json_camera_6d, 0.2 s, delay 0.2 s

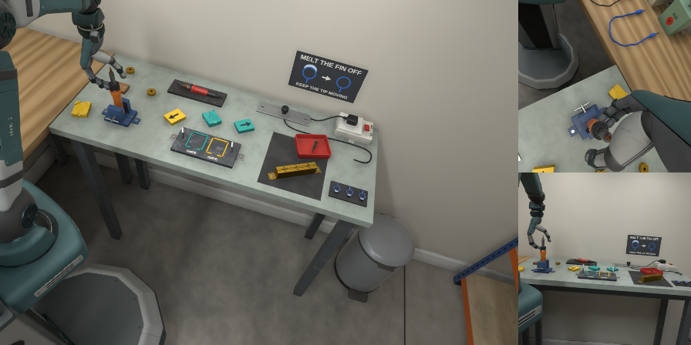R -420 -272 1022, 48 49 72, -87 34 35, 48, tips 15 19 124, 24 80 126, 6 83 126. Base. Camera 860, 14 -60 -79
{"arm": {"position": [-0.420, -0.272, 1.022], "rotation": [0.072, 0.801, -0.595, -0.874, 0.337, 0.349], "gripper": 0.048, "thumb": [0.015, 0.019, 0.124], "index": [0.024, 0.080, 0.126], "middle": [0.006, 0.083, 0.126]}, "base": [0.000, 0.000, 0.000]}

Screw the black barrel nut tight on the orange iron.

{"arm": {"position": [-0.421, -0.268, 1.019], "rotation": [-0.759, 0.448, -0.473, -0.591, -0.170, 0.789], "gripper": 0.045, "thumb": [0.015, 0.018, 0.124], "index": [0.023, 0.079, 0.125], "middle": [0.006, 0.079, 0.125]}, "base": [0.000, 0.000, 0.000]}
